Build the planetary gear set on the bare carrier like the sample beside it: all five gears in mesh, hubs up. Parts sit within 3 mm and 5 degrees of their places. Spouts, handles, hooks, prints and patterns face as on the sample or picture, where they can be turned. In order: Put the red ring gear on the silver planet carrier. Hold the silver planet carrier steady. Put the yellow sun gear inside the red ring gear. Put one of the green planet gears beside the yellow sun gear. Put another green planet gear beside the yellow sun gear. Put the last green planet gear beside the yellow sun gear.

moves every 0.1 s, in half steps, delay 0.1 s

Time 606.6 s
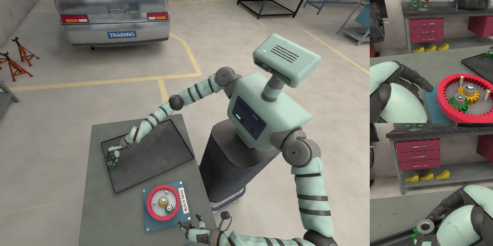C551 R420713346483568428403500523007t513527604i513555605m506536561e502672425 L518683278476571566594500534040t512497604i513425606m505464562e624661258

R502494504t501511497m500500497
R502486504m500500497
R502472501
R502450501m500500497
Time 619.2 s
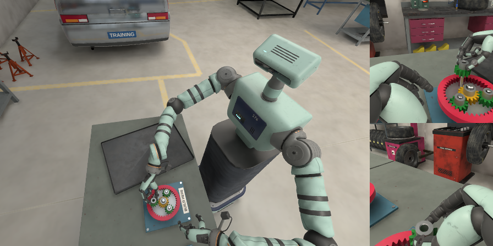C551 R481690296539570440416500446008t513524604i513552605m506537553e500662408 L518683278476571566594500534040t512497604i513425606m505464562e624661258

hold
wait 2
R501496506
R500496507
hold
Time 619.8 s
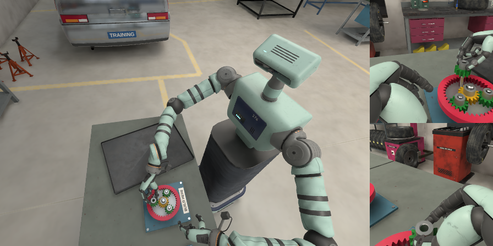C551 R481690297539570440416500446008t513524604i513552605m506537553e500663409 L518683278476571566594500534040t512497604i513425606m505464562e624661258

hold
hold
R503504502
R506512502499498502500
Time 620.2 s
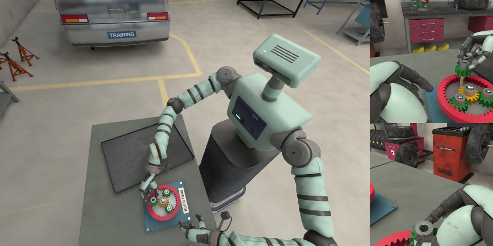C551 R481690297539570440416500446008t513524604i513552605m506537553e500663409 L518683278476571566594500534040t512497604i513425606m505464562e624661258

R503522502
R501528503500498500500
R501528503
R501524503
